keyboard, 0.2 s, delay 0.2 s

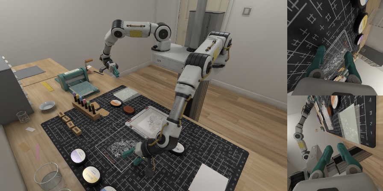R -195 504 1017, 57 38 -73, -23 93 29, 12. L -52 582 379, -71 70 8, -70 -71 8, 50. Camera 618, 0 56 83, 100 0 0

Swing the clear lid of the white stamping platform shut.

L> d4 r7 w1 i1 j8 x1
